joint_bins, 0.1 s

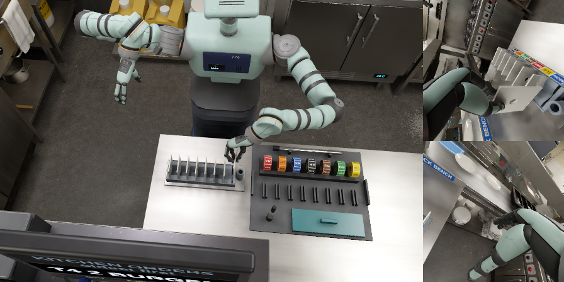R joints 131 95 -75 118 -131 131 -157, 396 -301 363, 0 0 -100, 92 -39 0, 81, tips 13 -10 103, 18 89 104, 3 90 105. L joints 82 50 -45 101 112 -82 -8, 529 51 189, 37 0 -93, 0 100 -1, 0, tips 12 -31 104, 20 -42 105, 5 -44 104. Torso joints 231. Base. Camera 1071 10 1249, -50 -4 -87, -8 100 0

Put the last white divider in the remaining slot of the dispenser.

128 128 128 128 128 128 128 255 128 128 128 128 128 128 128 128 128 123 128 127 131 119 134 134 0 128 128 128 128 128 128 128 128 128 128 128 128 128
